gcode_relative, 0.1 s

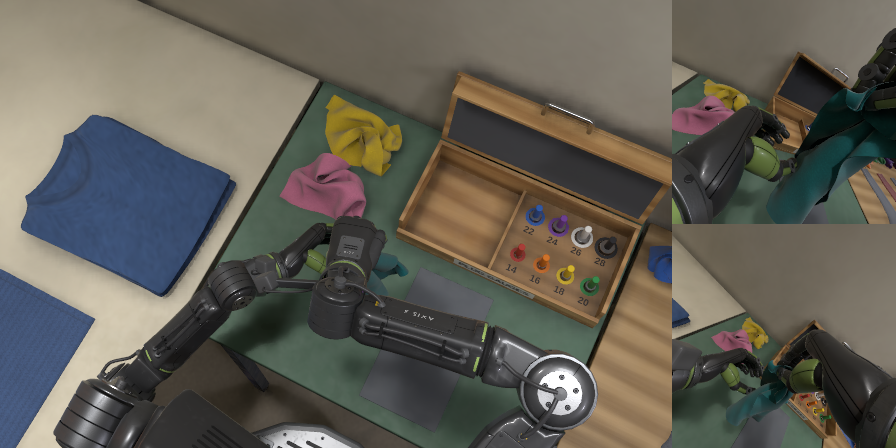R 436 44 1143, 17 4 -98, 95 26 18, 0, tips 16 47 122, 19 59 126, 5 55 126, -13 49 122, -28 50 109. L 469 46 1009, 25 -90 -36, -96 -27 1, 32, tips 15 -23 125, 21 -71 125, 4 -71 126, -13 -72 122, -27 -74 109. Base. Camera 84 -174 2371, 29 19 -94, 45 -89 -4

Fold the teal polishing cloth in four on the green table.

T2 G91 G1 X0.7 Y-4.0 Z-1.9 A0.0 B0.0 C0.0 S32.7
